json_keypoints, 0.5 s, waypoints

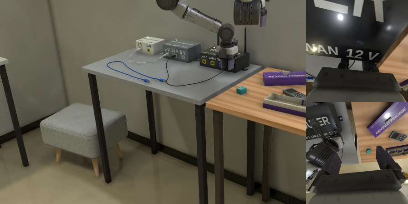R 275 -116 268, 0 0 -100, 0 -100 0, 94. L 255 13 40, 0 0 -100, -1 -100 0, 33. Base. Camera -1382 -1096 741, 64 65 -40, 68 -73 -8
{"right": {"points": [274.6, -115.5, 387.9, 274.6, -58.5, 267.9, 274.6, -172.5, 267.9]}, "left": {"points": [255.5, 12.8, 160.5, 255.1, -13.5, 40.5, 255.4, 39.0, 40.4]}, "base": [0.0, 0.0, 0.000]}

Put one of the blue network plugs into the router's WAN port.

{"right": {"points": [274.6, -115.4, 387.9, 274.6, -58.5, 267.9, 274.6, -172.5, 267.9]}, "left": {"points": [225.9, 27.3, 186.0, 221.1, 1.4, 66.0, 230.3, 53.1, 65.9]}, "base": [0.0, 0.0, -0.001]}
